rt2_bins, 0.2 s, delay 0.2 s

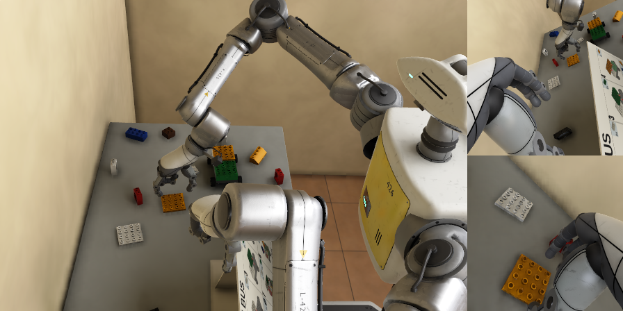R 583 -267 48, -1 0 -100, 98 19 -2, 44, tips 12 10 131, 16 92 133, 7 47 80, -11 44 71. L 479 181 370, 0 1 -100, -45 89 0, 67, tips 12 -9 134, 25 -92 136, 7 -92 135, -11 -43 71. Base. Camera 511 738 1076, -6 -75 -66, -100 3 6

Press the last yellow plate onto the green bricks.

0 128 128 127 128 128 128 147 128 128 128 128 128 128 128 128 128 128 128 128 128 128 128 128 128 128 91 128 128 128 128 128 128 128 128 128 128 128 128 128 128 128
